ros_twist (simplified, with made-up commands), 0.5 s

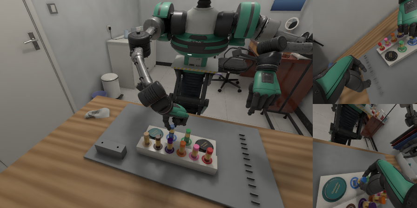R 517 -21 883, 1 0 -100, -80 60 -1, 6, tips 15 31 124, 16 60 125, 7 44 70, -10 40 62, -21 39 56. L 427 243 971, -1 -1 -100, -100 -1 1, 15, tips 15 -26 125, 16 -68 126, 6 -43 74, -10 -40 66, -21 -39 60. Base. Camera 928 51 1292, -77 -26 -59, -32 95 0

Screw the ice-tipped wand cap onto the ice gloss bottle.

right_twist: {linear: {x: 0.000, y: -0.001, z: -0.002}, angular: {x: 0.01, y: 0.00, z: -0.94}}
right_gripper: {position: 0.000}
right_thumb: {thumb_x: 0.000, thumb_y: 0.000, thumb_z: 0.000}
right_index: {index_x: 0.000, index_y: 0.000, index_z: 0.000}
right_middle: {middle_x: 0.000, middle_y: 0.000, middle_z: -0.008}
right_ring: {ring_x: 0.000, ring_y: 0.002, ring_z: -0.008}
right_little: {little_x: -0.002, little_y: 0.001, little_z: -0.006}
left_twist: {linear: {x: 0.000, y: 0.000, z: 0.000}, angular: {x: 0.00, y: 0.00, z: 0.00}}
left_gripper: {position: 0.015}
left_thumb: {thumb_x: 0.000, thumb_y: 0.000, thumb_z: 0.000}
left_index: {index_x: 0.000, index_y: 0.000, index_z: 0.000}
left_middle: {middle_x: 0.000, middle_y: 0.000, middle_z: 0.000}
left_ring: {ring_x: 0.000, ring_y: 0.000, ring_z: 0.000}
left_little: {little_x: 0.000, little_y: 0.000, little_z: 0.000}
cmd_vel: {linear: {x: 0.000, y: 0.000}, angular: {z: 0.000}}
